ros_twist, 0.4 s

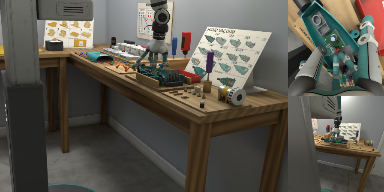R 510 5 915, -1 15 -99, 5 -99 -15, 10, tips 0 -13 147, 97 -32 142, 8 11 146, -8 11 146, -100 -33 140. Base. Camera -221 -1229 1179, 46 84 -27, 88 -47 4

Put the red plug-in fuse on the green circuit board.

twist: {linear: {x: 0.002, y: 0.001, z: 0.008}, angular: {x: 0.00, y: 0.00, z: 0.00}}
gripper: {position: 0.011}
thumb: {thumb_x: 0.000, thumb_y: 0.000, thumb_z: 0.000}
index: {index_x: 0.000, index_y: 0.000, index_z: 0.000}
middle: {middle_x: 0.000, middle_y: 0.000, middle_z: 0.000}
ring: {ring_x: 0.000, ring_y: 0.000, ring_z: 0.000}
little: {little_x: 0.000, little_y: 0.000, little_z: 0.000}
cmd_vel: {linear: {x: 0.000, y: 0.000}, angular: {z: 0.000}}
